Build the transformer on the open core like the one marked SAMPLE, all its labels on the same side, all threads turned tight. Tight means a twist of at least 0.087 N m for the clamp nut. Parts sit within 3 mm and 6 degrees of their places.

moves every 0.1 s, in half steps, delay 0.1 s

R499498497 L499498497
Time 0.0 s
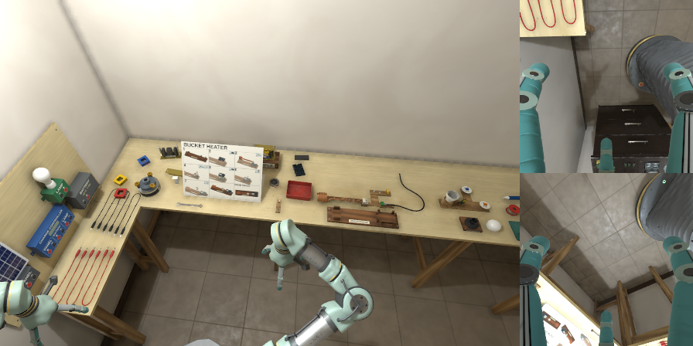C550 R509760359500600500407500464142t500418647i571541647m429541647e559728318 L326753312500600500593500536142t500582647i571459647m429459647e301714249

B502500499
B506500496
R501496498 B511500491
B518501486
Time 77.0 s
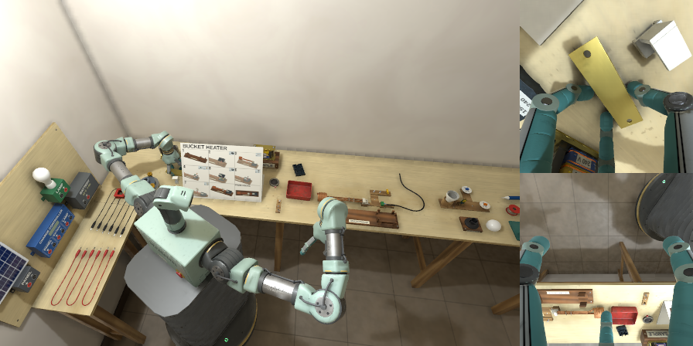C550 R548760379500600500421500561142t500418647i571541647m429541647e539728315 L365820527500600500477500403043t500536647i523487646m477487647e311741487

Lt500491499m498499499
Lt500490498i500500501
Lt500490498i500501501
Lt500489497i500503501m500503499
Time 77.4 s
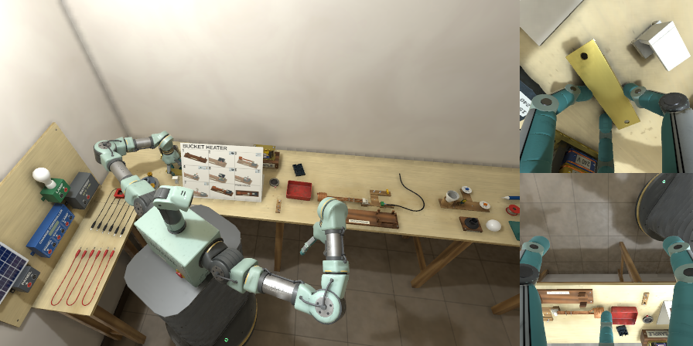C550 R548760379500600500421500561142t500418647i571541647m429541647e539728315 L365820527500600500477500403043t500532647i523485647m476484646e311741487

hold
Lt500492498i500503499m502505500
Lt500491498m500506501
L498490499t500490498m500507501
L498474499t500489497m501507500
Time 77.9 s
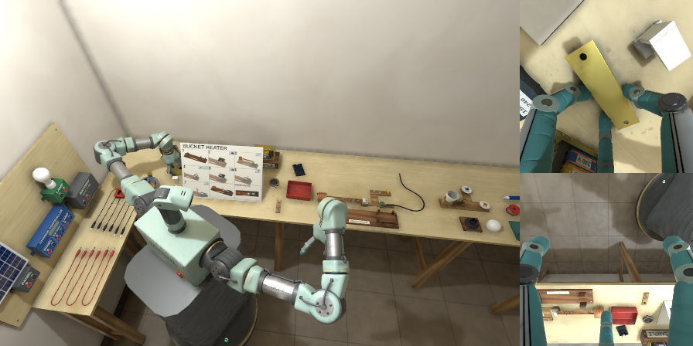C550 R548760379500600500421500561142t500418647i571541647m429541647e539728315 L365820527500600500477500403042t500531647i523484647m476484647e311742487

L498450499t500488496i500503500m502508499
L499424497t500487496m503509498e496488494
L498396495e495480491
L498374490e496468489
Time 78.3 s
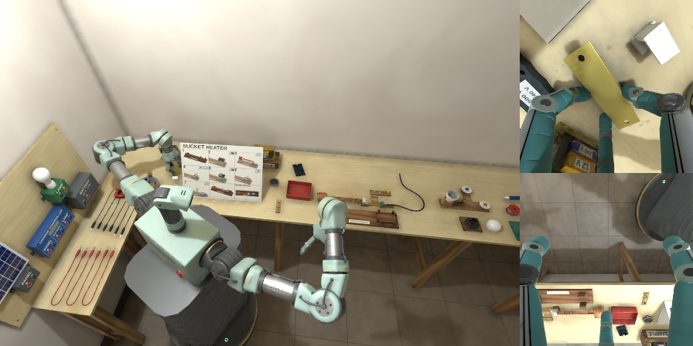C550 R548760379500600500421500561142t500418647i571541647m429541647e539728315 L365815527500600500477500403042t500529647i523483647m476485648e310741486

L496380480e493468486
L495412469e489492486
L491448458499500502500e483518485
L491472454e482536487
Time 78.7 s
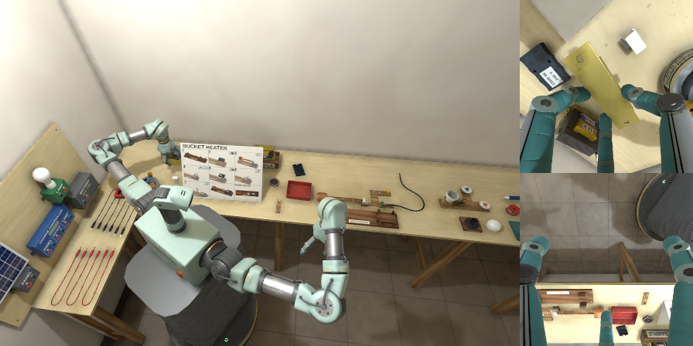C550 R548760379500600500421500561142t500418647i571541647m429541647e539728315 L365797525500600501477501403042t500529647i523482647m476485648e308737483

L491478454e481528484
L494482453e485506484
L492482446500498500500e479470470
L487486419500492500500
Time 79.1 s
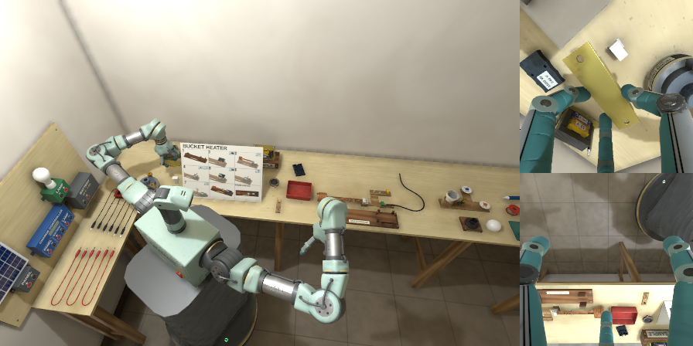C550 R548760379500600500421500561142t500418647i571541647m429541647e539728315 L364793518500600500477500403042t500529647i523482647m476485648e305742481

L480492391500484500500
L476496396500458500500
L476498425500428500500
L480498473498402499500
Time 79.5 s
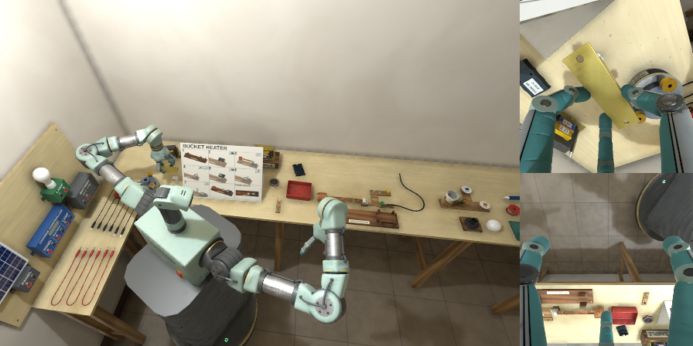C550 R548760379500600500421500561142t500418647i571541647m429541647e539728315 L362792505499600501485501401042t500529647i523482647m476485648e300732472

L485498513499390497500
L489498541499386497500e505526518
L491498557501386498500e509538528
L490498564500386500500
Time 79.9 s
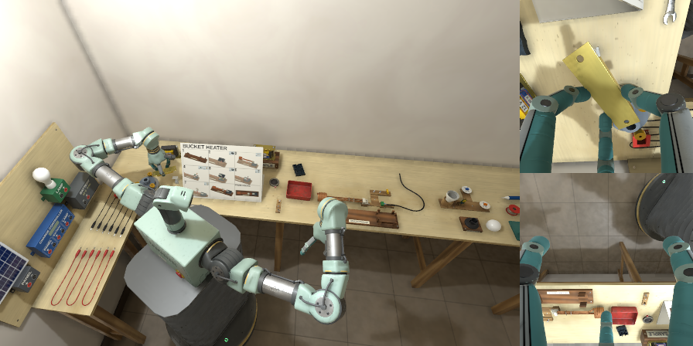C550 R548760379500600500421500561142t500418647i571541647m429541647e539728315 L360792503500600500539500408042t500529647i523482647m476485648e298731469

L490496568500386500500
L490496573502384501500
L492498574502384501500
L494498574502384501500
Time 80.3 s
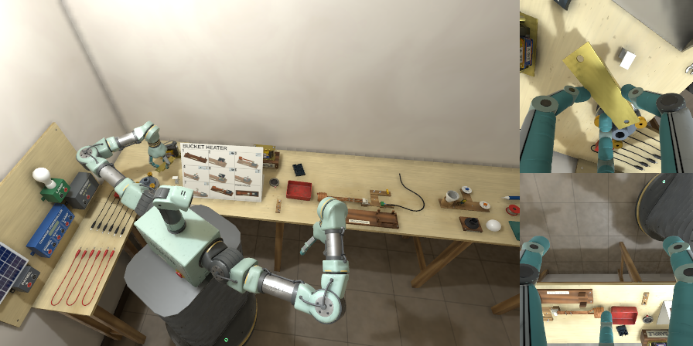C550 R548760379500600500421500561142t500418647i571541647m429541647e539728315 L358791514500600500586500448042t500529647i523482647m476485648e301738474

L492498574500386500500
L492498574500386500500
L490498573500386500500e542580551
L493498572502386501500e544562547
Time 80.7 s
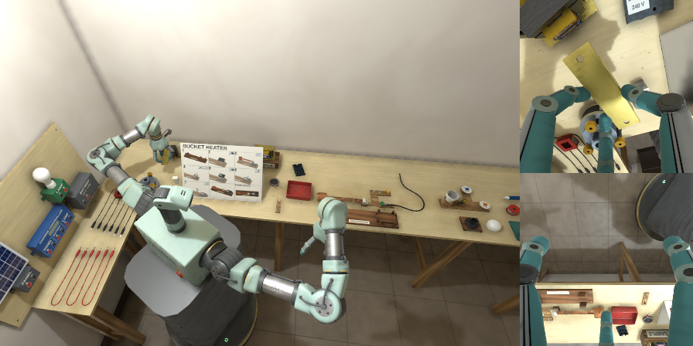C550 R548760379500600500421500561142t500418647i571541647m429541647e539728315 L357791526499600500600501509042t500529647i523482647m476485648e306748482

L493498572502386501500e542534542
L495496573502386501500e543518540
L495498573502388501500e540504537
L493500572502390501500e540494537
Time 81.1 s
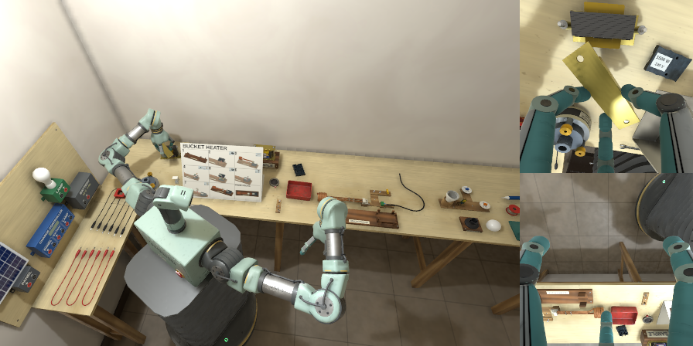C550 R548760379500600500421500561142t500418647i571541647m429541647e539728315 L356792538500600499575501566042t500529647i523482647m476485648e312756489

L492504569502394501500e539490534
L493510561502404501500e536492530
L495516553502416501500e534496527
L496524540502436501500e525500518
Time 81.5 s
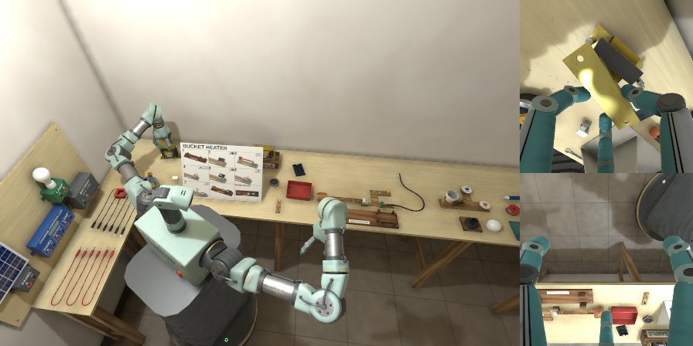C550 R548760379500600500421500561142t500418647i571541647m429541647e539728315 L355793550500600499525501597042t500529647i523482647m476485648e318755494

L495530529502454501500e515506509
L497526516502474501500e507506503
hold
L500506500
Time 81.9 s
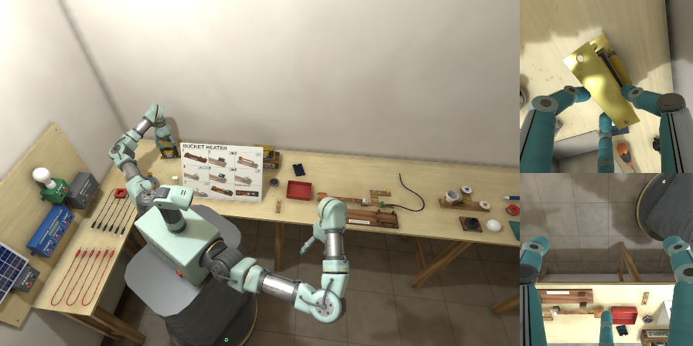C550 R548760379500600500421500561142t500418647i571541647m429541647e539728315 L355797556499600499495501600042t500529647i523482647m476485648e321755496

L501498498501498498500
hold
L499496497
hold
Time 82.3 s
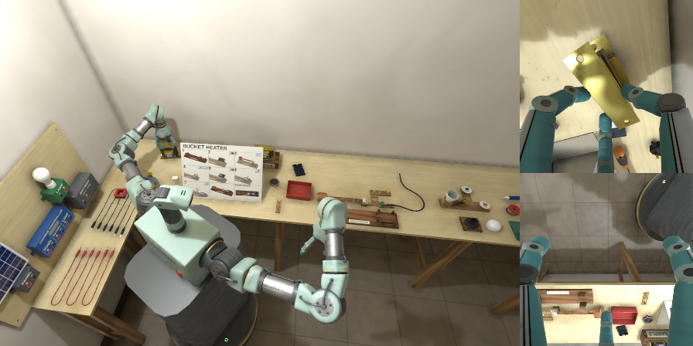C550 R548760379500600500421500561142t500418647i571541647m429541647e539728315 L355798556500600500493500600042t500529647i523482647m476485648e321755496

hold
L500498500499506502500
L500502500497510501500
L502506501497510501500
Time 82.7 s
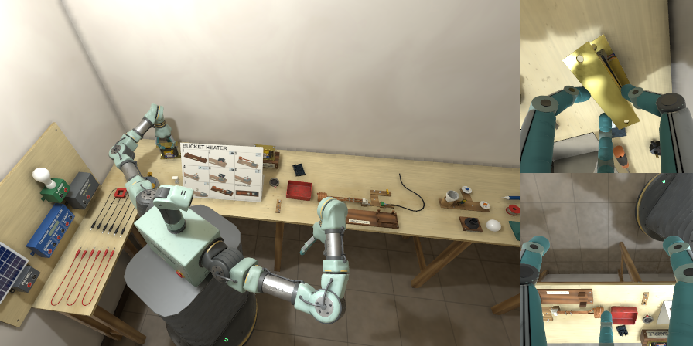C550 R548760379500600500421500561142t500418647i571541647m429541647e539728315 L355799556500600500494500600042t500529647i523482647m476485648e321755496

L501508498
L501508498
L499508497
L499508497
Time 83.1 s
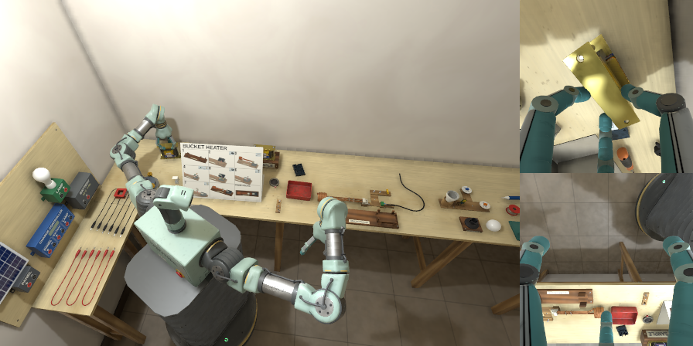C550 R548760379500600500421500561142t500418647i571541647m429541647e539728315 L355800556500600498497502600042t500529647i523482647m476485648e322756497

L499510497
L499510497
L499510497
L499510497
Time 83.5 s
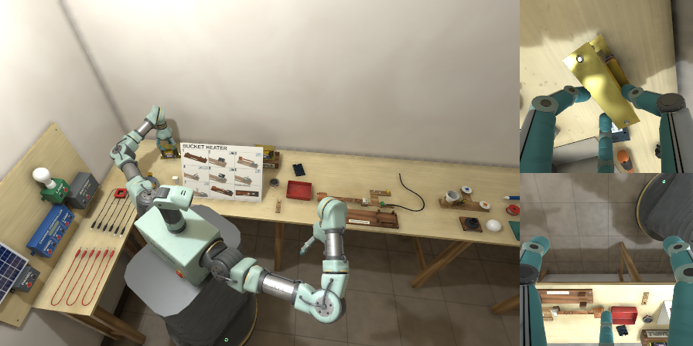C550 R548760379500600500421500561142t500418647i571541647m429541647e539728315 L355802556500600499497501600042t500529647i523482647m476485648e322756496

L499510497
L499506497
hold
hold
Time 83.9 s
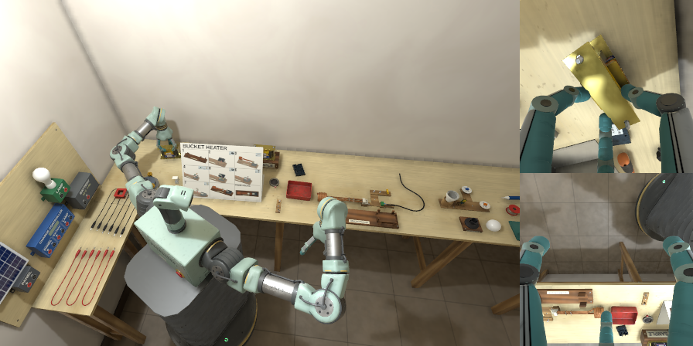C550 R548760379500600500421500561142t500418647i571541647m429541647e539728315 L355804556500600498497502600042t500529647i523482647m476485648e322757496

hold
Lt500500501i502503500m502505499
Lt500513504i514496504m489498503
Lt500529504i531486504m470487504
L500500500t500543499i541479500m459478500
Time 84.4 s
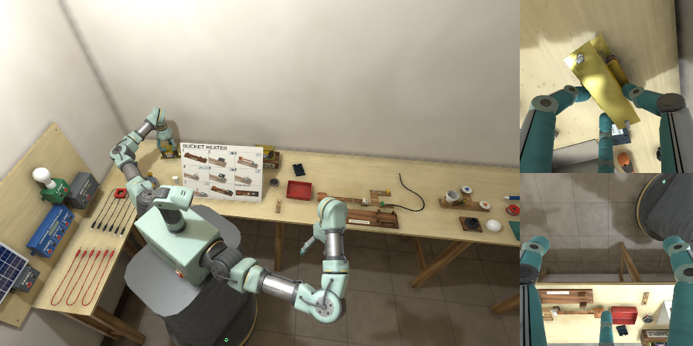C550 R548760379500600500421500561142t500418647i571541647m429541647e539728315 L355804556500600498497502600045t500532649i525483648m475485648e322757496

Lt500538496i536480496m462477496
Lt500524496
Lt500513496m489492496
Lt500507498
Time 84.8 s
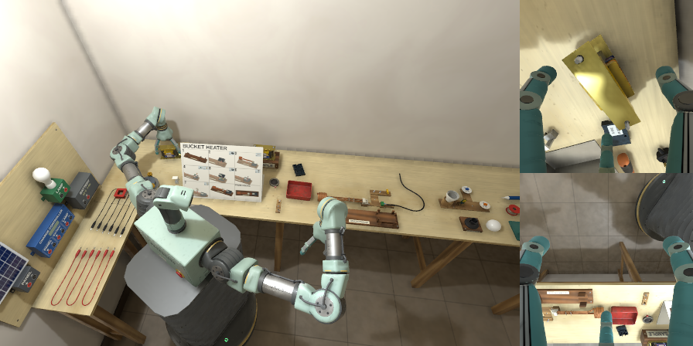C550 R548760379500600500421500561142t500418647i571541647m429541647e539728315 L355804556500600498497502600139t500577648i567461648m432462648e322757496

hold
Lt500501500
L499492497t500490501i496503500m505503500
L499474497t500486500i490506499m510506500
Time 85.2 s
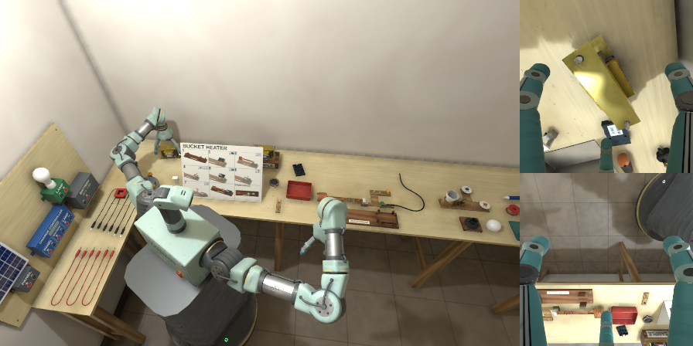C550 R548760379500600500421500561142t500418647i571541647m429541647e539728315 L355804556500600498497502600142t500584646i570459647m429459647e322757496

L499450497t500488500m510506500
L500420496500502500500t500491499i492505499m509505499
Re501498503 L502396490500504500500t500494500i490506500m510505500e510450507
L506374478500508500500t500495500i489506500m510506500e507438503
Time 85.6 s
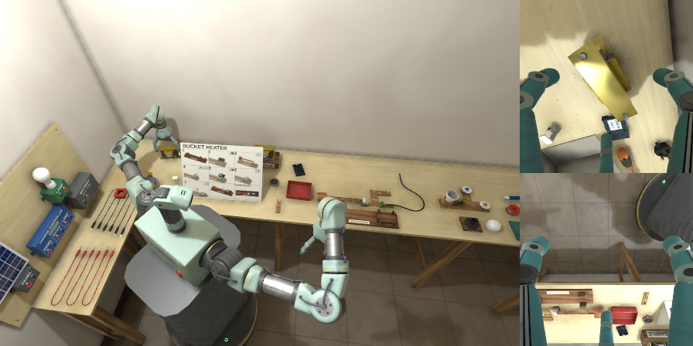C550 R548760379500600500421500561142t500418647i571541647m429541647e539728315 L355799556500600498497502600122t500569647i560465646m440466647e322755497

L510362465500512500500t500495500i489506500m511506500
L513368449500516500500t500494500i490506500m510506500
L518380438500520500500t500493500i490506500m510506500
L522394431500524500500t500492500i490506499m510506499
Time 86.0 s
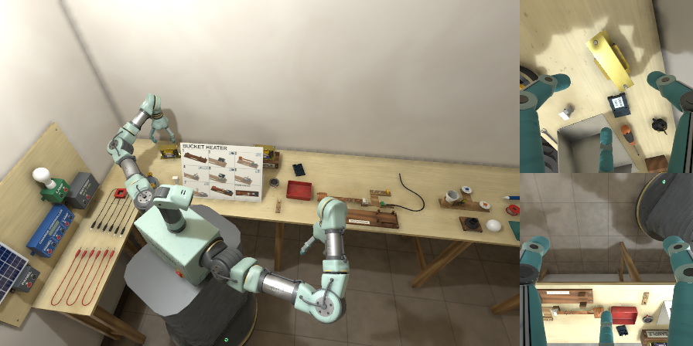C550 R548760379500600500421500561142t500418647i571541647m429541647e539728315 L356779552499600499503501600099t500562647i548472646m452472647e322745497

L523404427500526500500t500491500i490506495m510506495
L524412425500526500500t500491500i490506491m510506491
L524416425500526500500t500491500i488507487m512507487
L536414415499530497500t500490496i489506490m510506490
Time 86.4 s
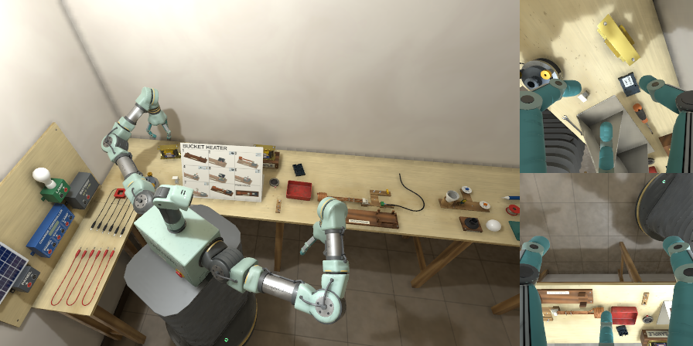C550 R548760379500600500421500561142t500418647i571541647m429541647e539728315 L360763541499600499517501599072t500552647i535480642m465480642e320736494

L558408401499538497500t500488492i490506494m510506494
L586410388498546499500t500488489i492505498m508505498e521416483
L614420386500552500500t500487490i495503500m505503500e541414493
L633438390500554500500t500489493m503502500e561420507
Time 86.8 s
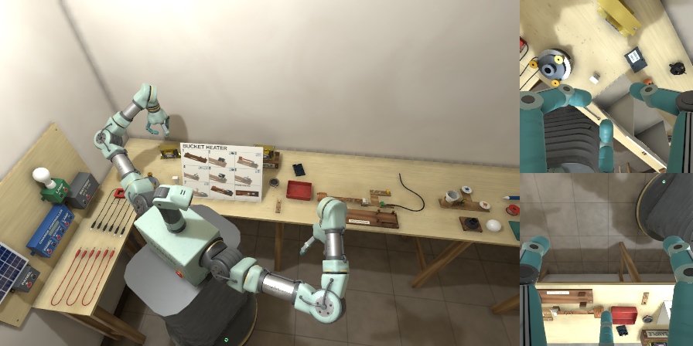C550 R548760379500600500421500561142t500418647i571541647m429541647e539728315 L368749527500600499535501594044t500538640i523487632m477487633e319725490

L651454401500552500500t500492496e583430521
L661472408498550499500t500494499e602444537
L668486416498550499500t500495500
L672496422499550497500t500506502i497502498m503502498
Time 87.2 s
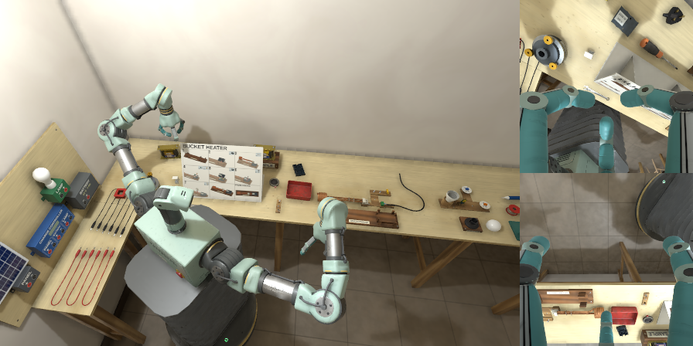C550 R548760379500600500421500561142t500418647i571541647m429541647e539728315 L390741511499600500560501580033t500526633i520488633m480489633e330712492

L675504428499548497500t500498500i499500500m501500500
L678510431499546497500m500499500
L679516434497546496500i501499501m499499501
L678520436497546496500t500498499
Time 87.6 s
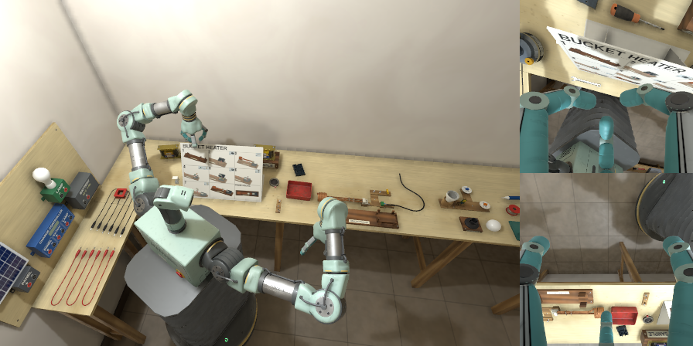C550 R548760379500600500421500561142t500418647i571541647m429541647e539728315 L417741499498600500579501561030t500525633i519489632m481489632e352707498

L677526438498546495500
L677530440500546496500
L675534439500546496500
L674542440499546497500
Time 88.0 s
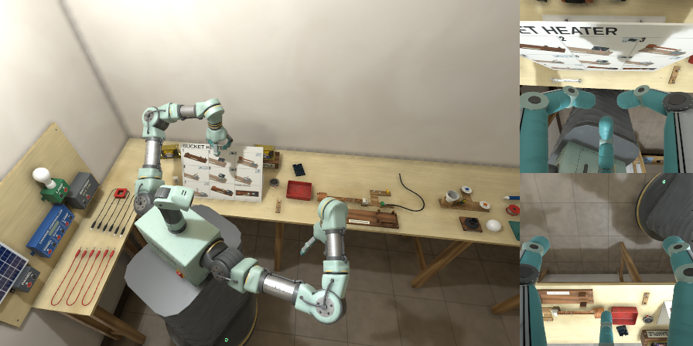C550 R548760379500600500421500561142t500418647i571541647m429541647e539728315 L446745489499600500592501539029t500523632i520488633m480489633e379705500

L670550443499546497500
L669562447501546498500
L663572451501546498500
L656586454501546498500
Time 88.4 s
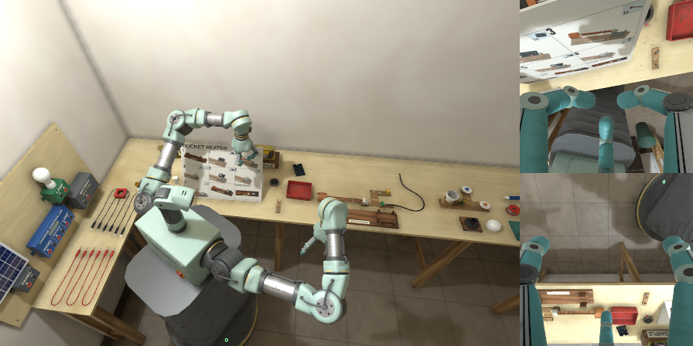C550 R548760379500600500421500561142t500418647i571541647m429541647e539728315 L473752480499600499599501515030t500523632i520488633m480489633e406707495

L649600460501546498500
L636618465501544498500
L620634470502540496500e616602446
L594650478500532496500
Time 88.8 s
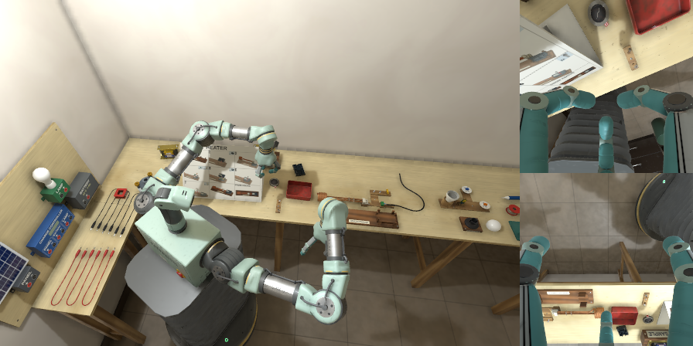C550 R548760379500600500421500561142t500418647i571541647m429541647e539728315 L498767473499600500599501490030t500523632i520488633m480489633e429716485

L567660485500522496500
L538658494
L517644497501506498500
L503620499
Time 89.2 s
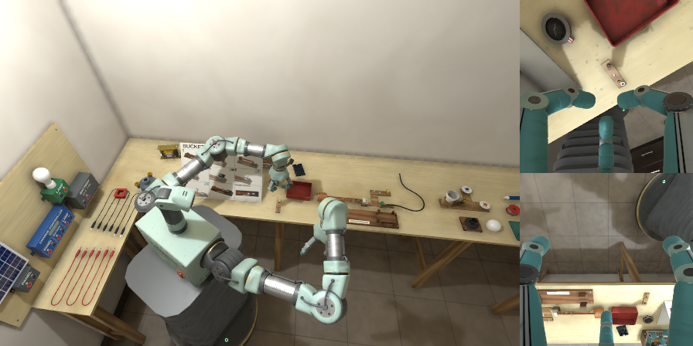C550 R548760379500600500421500561142t500418647i571541647m429541647e539728315 L511792469500600500597500475030t500523632i520488633m480489633e441733481

L498594499
L496562498
L497534501
L497514501
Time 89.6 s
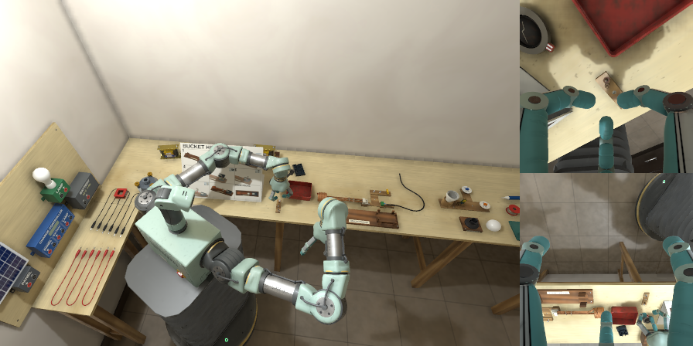C550 R548760379500600500421500561142t500418647i571541647m429541647e539728315 L512809469500600500597500474030t500523632i520488633m480489633e443744482

hold
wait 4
L496496500
L494496499
hold
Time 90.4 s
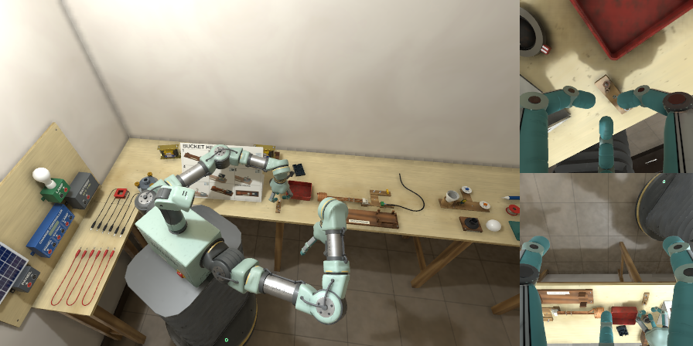C550 R548760379500600500421500561142t500418647i571541647m429541647e539728315 L512811469500600500597500474030t500523632i520488633m480489633e443746482

hold
hold
L496508503
L496520505
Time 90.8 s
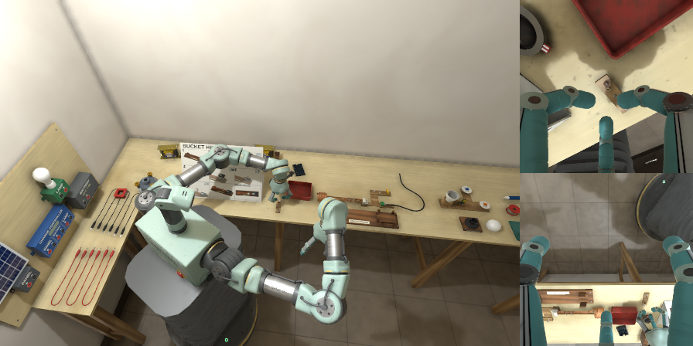C550 R548760379500600500421500561142t500418647i571541647m429541647e539728315 L512811469500600500597500474030t500523632i520488633m480489633e442746482

L495536506
L495544506
L495544506
L496538503
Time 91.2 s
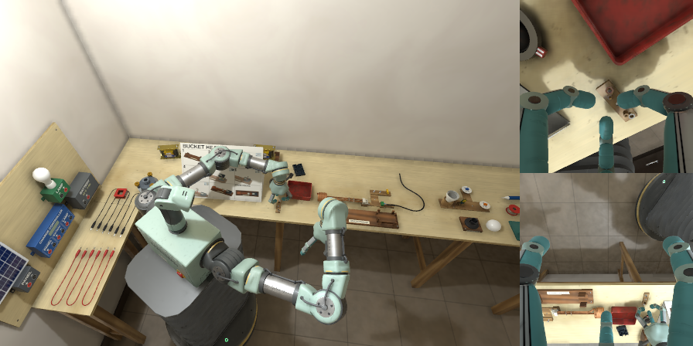C550 R548760379500600500421500561142t500418647i571541647m429541647e539728315 L512817470500600500597500474030t500523632i520488633m480489633e442749482

L496530500
L496520498
L496512500
hold
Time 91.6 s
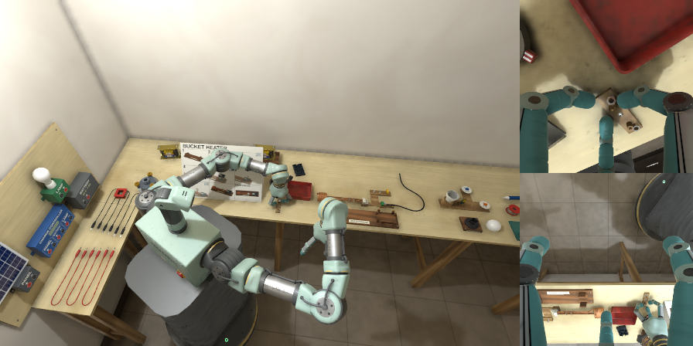C550 R548760379500600500421500561142t500418647i571541647m429541647e539728315 L512822471500600500597500474030t500523632i520488633m480489633e442752482

L492500503
L488498507
L482496509
L481496511
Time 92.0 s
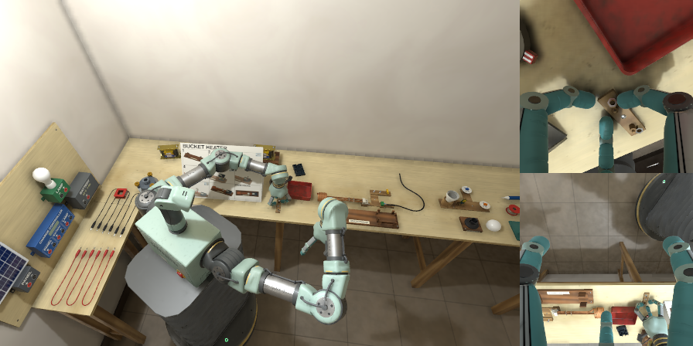C550 R548760379500600500421500561142t500418647i571541647m429541647e539728315 L511822471500600500597500474030t500523632i520488633m480489633e442753483

hold
L491496505
L496488500
L498480499
